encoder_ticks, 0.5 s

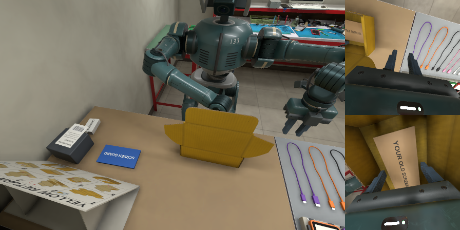R joints 97 5 -106 77 -80 77 -20, 476 35 36, 0 0 -100, 100 1 0, 93. L joints 110 55 -99 98 -77 97 -137, 463 285 172, -1 0 -100, 0 100 0, 30. Torso joints 304. Base. Camera 901 -9 606, -68 -20 -71, -26 97 -2
3147,2099,846,2923,1137,2924,1817,93,3302,2674,925,3162,1168,3150,488,30,304,0,0,2048

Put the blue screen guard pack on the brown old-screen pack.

3253,2253,908,3045,1196,3023,1787,93,3302,2674,925,3161,1168,3150,488,30,304,0,0,2048
